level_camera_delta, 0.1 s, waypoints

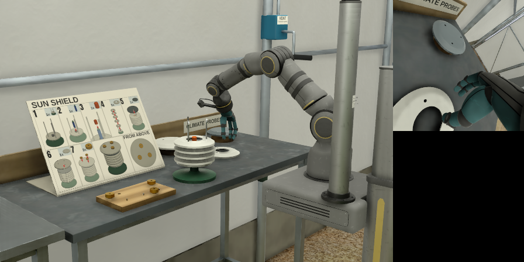R 121 452 1899, -2 98 -20, 56 17 81, 44, tips 13 11 104, 20 67 105, 6 68 105. Base. Camera 1355, 0 22 98, 100 0 0

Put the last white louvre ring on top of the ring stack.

R503531504500500500501t500500500i500500500m500500500 B501499500
